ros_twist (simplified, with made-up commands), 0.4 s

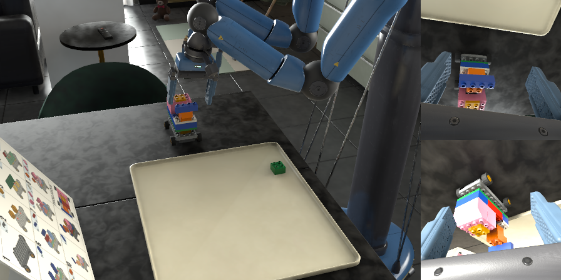R 423 -238 914, 21 31 -93, -92 39 -7, 94. L 511 2 946, 16 -8 -98, 99 1 16, 94. Base. Camera 747 1131 1542, -21 -82 -53, -97 26 -1

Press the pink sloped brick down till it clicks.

right_twist: {linear: {x: -0.010, y: -0.007, z: 0.000}, angular: {x: 0.02, y: 0.00, z: -0.02}}
right_gripper: {position: 0.094}
left_twist: {linear: {x: 0.000, y: 0.000, z: 0.000}, angular: {x: 0.00, y: 0.00, z: 0.00}}
left_gripper: {position: 0.094}
cmd_vel: {linear: {x: 0.000, y: 0.000}, angular: {z: 0.000}}
